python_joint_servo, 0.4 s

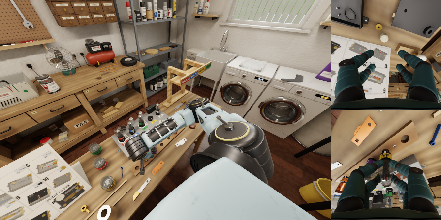R joints 52 48 -85 128 38 -96 27, 367 -168 98, 26 -20 -94, 61 80 0, 9, tips 19 -11 130, 19 14 130, -19 15 131, -19 -13 131. L joints 38 93 -62 112 64 -57 -43, 419 477 131, 27 18 -95, -31 95 9, 50, tips 19 33 131, 19 -33 131, -19 -33 131, -19 33 131. Torso joints 857. Base. Camera 109 -58 680, 49 -52 -70, -73 -69 0
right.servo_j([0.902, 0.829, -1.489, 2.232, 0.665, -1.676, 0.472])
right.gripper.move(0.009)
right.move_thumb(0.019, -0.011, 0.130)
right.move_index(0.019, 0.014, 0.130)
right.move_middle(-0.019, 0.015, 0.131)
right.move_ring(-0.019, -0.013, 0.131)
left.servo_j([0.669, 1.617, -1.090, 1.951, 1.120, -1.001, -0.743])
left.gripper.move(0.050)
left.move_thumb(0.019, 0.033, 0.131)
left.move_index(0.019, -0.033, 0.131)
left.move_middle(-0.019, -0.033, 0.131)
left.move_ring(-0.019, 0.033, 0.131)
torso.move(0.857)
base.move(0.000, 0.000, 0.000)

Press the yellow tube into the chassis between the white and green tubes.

right.servo_j([1.044, 1.023, -1.328, 2.298, 0.900, -1.644, 0.151])
right.gripper.move(0.000)
right.move_thumb(0.019, -0.003, 0.126)
right.move_index(0.019, -0.001, 0.124)
right.move_middle(-0.019, -0.001, 0.124)
right.move_ring(-0.019, 0.003, 0.124)
left.move_thumb(0.019, 0.034, 0.131)
